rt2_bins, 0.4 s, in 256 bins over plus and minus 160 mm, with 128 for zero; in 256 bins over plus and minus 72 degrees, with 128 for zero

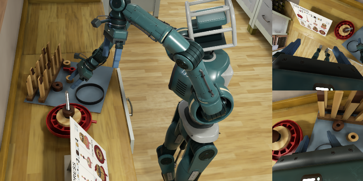R 609 -239 1054, 70 9 -71, 13 -99 0, 62. L 459 125 1473, 18 30 -94, 20 -94 -26, 110. Base. Camera 591 1136 2239, -17 -72 -67, -98 17 7

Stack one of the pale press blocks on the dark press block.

0 135 44 105 127 127 116 111 128 128 128 128 128 128 0 128 128 128
